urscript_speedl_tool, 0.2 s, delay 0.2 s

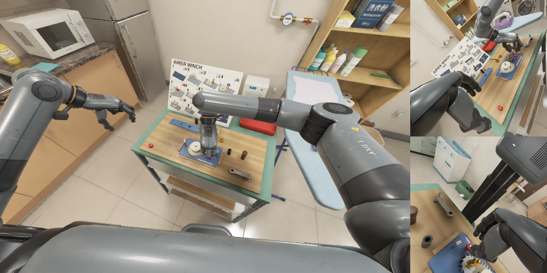R 27 521 320, 1 100 1, -7 1 -100, 19, tips 16 27 124, 25 61 124, 6 64 125, -13 42 60. L -320 381 361, 0 100 0, -76 0 -65, 62, tips 17 -7 124, 27 -86 125, 6 -86 125, -13 -40 67. Camera 615, 0 79 61, 100 0 0

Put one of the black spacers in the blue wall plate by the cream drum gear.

speedl(in_tool([0.000, 0.000, 0.000, 0.00, 0.00, 0.00]), a=5) # right
rq_move(215) # right
set_thumb([0.000, 0.000, 0.000]) # right
set_index([0.000, 0.000, 0.000]) # right
set_middle([0.000, 0.000, 0.000]) # right
set_ring([0.001, -0.004, 0.009]) # right
speedl(in_tool([0.000, 0.000, 0.000, 0.00, 0.00, 0.00]), a=5) # left
rq_move(88) # left
set_thumb([0.000, 0.000, 0.000]) # left
set_index([0.000, 0.000, 0.000]) # left
set_middle([0.000, 0.000, 0.000]) # left
set_ring([0.000, 0.000, 0.000]) # left
